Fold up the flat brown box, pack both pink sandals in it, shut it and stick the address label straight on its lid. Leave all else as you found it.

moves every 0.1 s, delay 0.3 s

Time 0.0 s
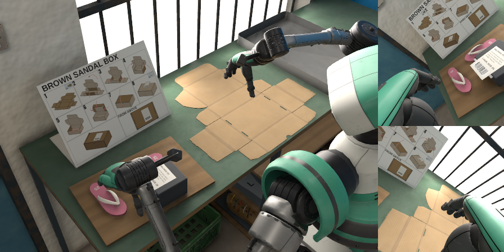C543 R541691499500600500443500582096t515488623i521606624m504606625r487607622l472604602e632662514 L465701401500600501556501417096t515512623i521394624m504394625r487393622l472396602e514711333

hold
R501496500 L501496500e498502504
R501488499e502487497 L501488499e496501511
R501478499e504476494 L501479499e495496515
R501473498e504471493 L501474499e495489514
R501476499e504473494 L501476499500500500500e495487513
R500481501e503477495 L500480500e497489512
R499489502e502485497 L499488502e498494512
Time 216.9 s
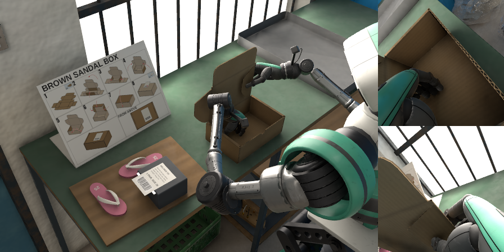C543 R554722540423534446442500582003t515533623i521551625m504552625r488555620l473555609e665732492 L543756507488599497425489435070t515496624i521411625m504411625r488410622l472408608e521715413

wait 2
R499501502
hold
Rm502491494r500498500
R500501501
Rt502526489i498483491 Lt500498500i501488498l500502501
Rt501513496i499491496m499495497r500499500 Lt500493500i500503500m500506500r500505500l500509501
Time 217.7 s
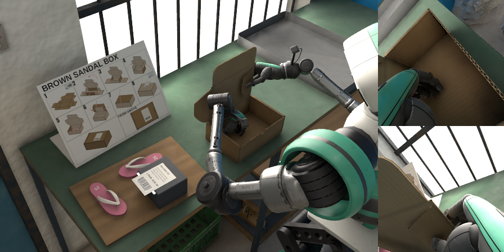C543 R554722540423534446442500581003t515533623i521551625m504552624r488555620l473555609e665732492 L543756507488599497425489435070t515496624i521411625m504411625r488410622l472408608e521715413

Rt499500500i500501500m499500500r500501500l499500500 Lt500488500i500511500m500512500r500511500l500514501
Rt500499500m499501500r500502500l500501500 Lt500488500i500513500m500512500r500511500l500511500
Rt500499500i500501500m499502500r500502500l500502500 Lt500489500i500513501m500511500r500512500l500503499
Rt500499500i500502500m499502500r500503500l500503500 Lt500497500i500513501m500505500r500505500l500504500
Rt500498500i500503500m500503500r500504500l500504500 Lt500498500m500504500r500505500
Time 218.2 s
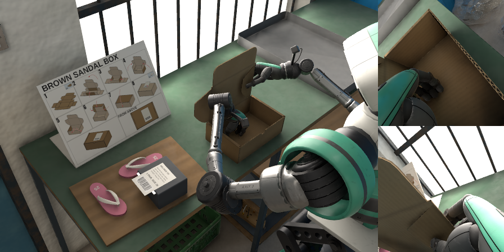C543 R554722540423534446442500581007t515531623i521552625m505553625r487555621l472556609e665732492 L544756508488599497425489435051t515485624i521415625m504421625r488420622l472422610e522716414

Rt500492500i500513500m500512500r500509500l499511500 Lt500501500i501500500m500501500l500502500
Rt500487500i500521500m500513500r500513501l499514500 Lt500491498i500505499m500503499
Rt500487500i500516499m500512500l499512500 Lt501478495i500510498m500506498
Rt500491500i500506500m500507501r500507500l501507500 Lt502471492i500516498m500508498
Rr500503500 Lt502481494
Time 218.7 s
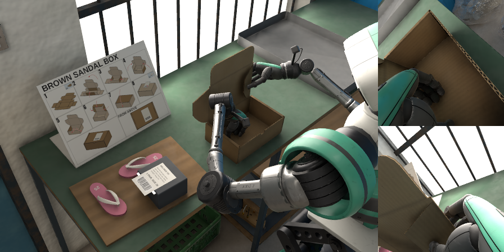C543 R554722540423534446442500582023t515524624i521562625m504562625r487563621l472565609e665732492 L544756508488599497425489435041t515480624i520420626m504428625r488427622l472425609e522716414

Lt499518505i501502502m500495502
Rt500502501 Lm500493502
Rt500503501 Li501494503
Rt500505501 Li501493502
Rt500505500 Lt500502500i501493502
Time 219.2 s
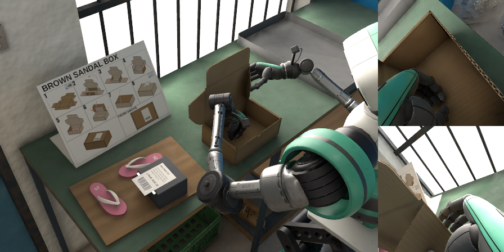C543 R554722540423534446442500581045t515512624i521572625m504572626r487572622l473575609e665732492 L544757508487599496425488435025t516471624i521433624m504430625r488428622l472425609e522715414

Rt500505500 Li501492502
Rt500505500 Li501491502
Li501490501
Rt500504499 Li501489501
Li501489501
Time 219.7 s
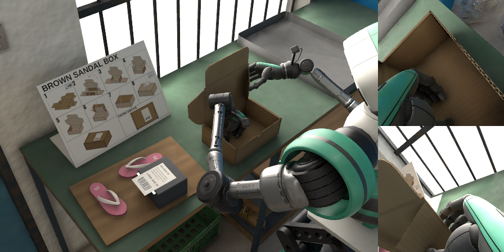C543 R554722540423534446442500581041t515516625i521572625m504572626r487572622l473575609e665732492 L544756508487599496425488435032t515478625i521433625m504428625r488428622l472425609e522715414

Li501489502
R505500502 Li501488502
R513501504t500501500
R520501508 Li501487502
R522501512t500499500
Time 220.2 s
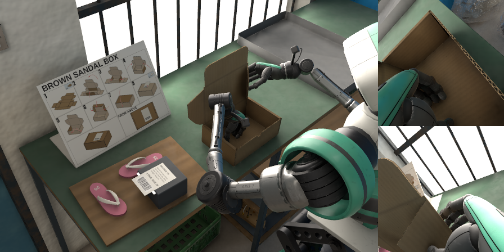C543 R555722540423534446442500581038t515519624i521572625m504572626r487572622l473575609e666732492 L544756508487599496425487435033t515478625i521431625m504428625r488428622l472425609e521715414

R523500515 Li501486502
R523501516t500500501
R523501516t500502500 L501493498i501485502
R522500516t500503500 L503471497
R524500513502497497500 L503450497499499500500i501492500
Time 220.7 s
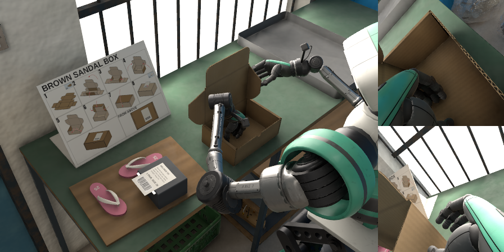C543 R565722545423534446442500582038t515519624i521572625m504572626r487572622l473575609e671731492 L544756507487599496425487435033t515478625i521431625m504428625r488428622l472425609e521715414

R528500507506492493500 L502441495500499499500i499507499
R530499501509488490500 L498450491500495496500i499511499
R530499500510487489500 L491464486499489492500
R527500497510487489500 L485480482498485488500
R523501493511487489500 L482491481498485487500i500502500
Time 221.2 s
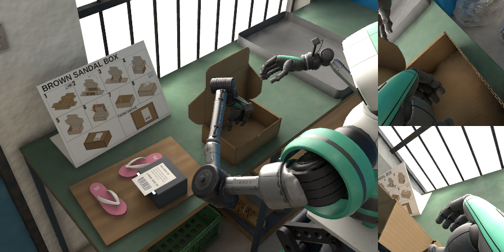C543 R579722551432544442435499576036t515522624i521572625m504572626r487572622l473575609e678726496 L544735505488599495427488433037t515478625i521424626m504428625r488428622l472425609e517710415

R519502488512487490500 L482496481499485487500
R516503483512488490500 L483498481499484487500
R514504479512488490500 L483498481499484487500
R513504477512488490500 L483499481498484487500
R512504478513488491500 L483499481498485487500
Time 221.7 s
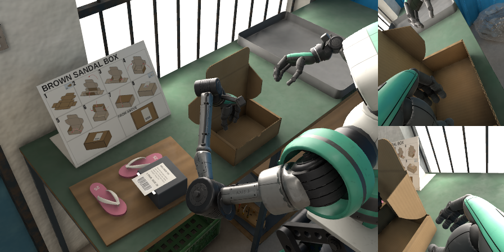C543 R592724546455566440420500560036t515522624i521572625m504572626r487572622l473575609e685719500 L537729496512599493446500416035t515478625i521428626m504428625r488428622l472425609e514713403

R512504478513488491500 L483499480499485487500
R511504477513488491500 L483498481499484487500
R508504476512487492500 L483499482499484487500
R504504476513487493500 L483499485500484488500
R499503476513487495500 L484499489502484488500
